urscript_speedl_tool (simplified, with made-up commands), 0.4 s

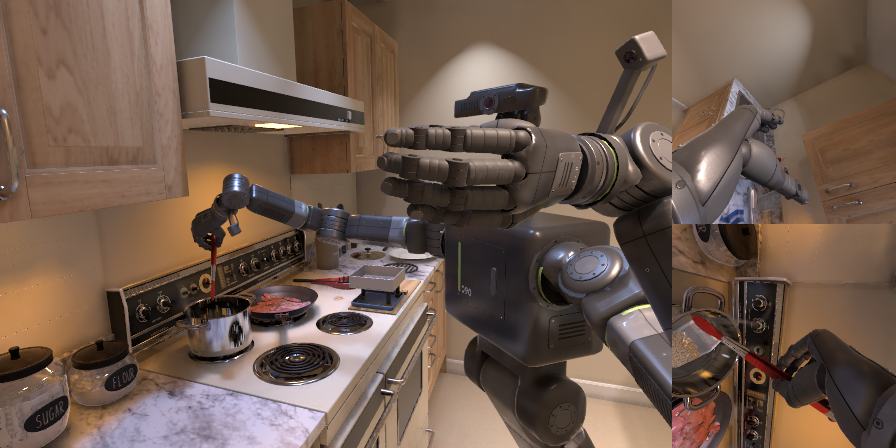R -365 239 1173, -4 70 71, -98 12 -17, 5, tips 16 33 123, 21 55 125, 4 53 123, -13 51 120, -27 50 108. L 62 -10 346, -94 -17 28, 30 -11 95, 96, tips 15 12 123, 21 -106 124, 4 -106 125, -13 -107 122, -28 -104 102. Base. Camera 567, -1 16 99, 100 4 0

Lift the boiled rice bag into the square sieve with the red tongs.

right: speedl(in_tool([0.000, 0.000, 0.000, 0.00, 0.00, 0.00]), a=5)
right: rq_move(255)
right: set_thumb([0.000, 0.000, 0.000])
right: set_index([0.000, 0.000, 0.000])
right: set_middle([0.000, 0.000, 0.000])
right: set_ring([0.000, 0.000, 0.000])
right: set_little([0.006, -0.001, -0.001])
left: speedl(in_tool([0.000, 0.000, 0.000, 0.00, 0.00, 0.00]), a=5)
left: rq_move(0)
left: set_thumb([0.000, 0.000, 0.000])
left: set_index([0.000, 0.000, 0.000])
left: set_middle([0.000, 0.000, 0.000])
left: set_ring([0.000, 0.000, 0.000])
left: set_little([0.000, 0.000, 0.000])
set_base([0.000, 0.000, 0.000])
